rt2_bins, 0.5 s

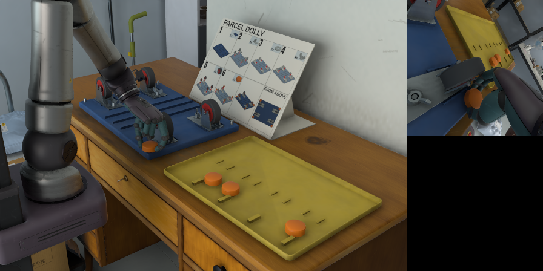R 355 74 36, -14 -11 -98, 48 -88 3, 35, tips 10 22 124, 23 72 124, 6 73 125, -10 43 56, -22 42 51. Base. Camera -258 -977 661, 54 71 -44, 80 -60 0

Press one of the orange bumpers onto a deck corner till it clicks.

0 128 129 139 128 128 128 199 123 108 137 129 138 131 128 139 132 128 128 128 128 128 128 128 128 128
